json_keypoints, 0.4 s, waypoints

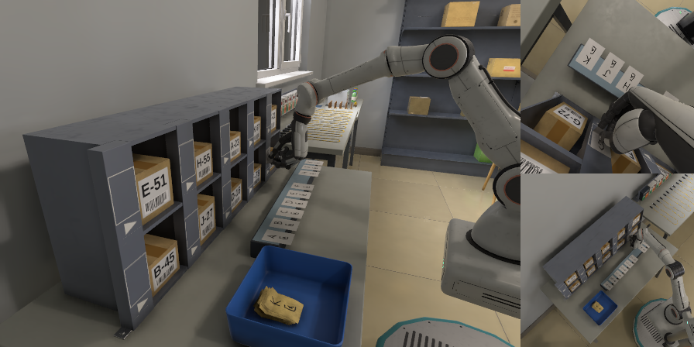R 806 -109 102, 81 13 -57, -56 -13 -82, 0, tips 21 57 176, 34 78 178, 9 79 178, -14 57 91, -30 56 83. Base. Camera 249 925 485, 48 -80 -36, -85 -52 1
{"arm": {"points": [708.5, -124.0, 170.4, 811.7, -107.6, 110.6, 800.3, -110.2, 93.8], "thumb": [21.3, 57.2, 176.1], "index": [33.8, 78.4, 178.2], "middle": [8.6, 79.5, 178.1], "ring": [-13.6, 57.0, 91.4], "little": [-30.3, 55.8, 82.6]}, "base": [0.0, 0.0, 0.000]}

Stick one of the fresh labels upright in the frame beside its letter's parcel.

{"arm": {"points": [713.4, -123.2, 170.8, 816.5, -106.9, 110.8, 805.4, -109.4, 94.4], "thumb": [21.4, 57.3, 176.1], "middle": [9.1, 78.6, 177.9], "ring": [-13.7, 57.4, 91.7], "little": [-29.8, 55.8, 82.8]}}
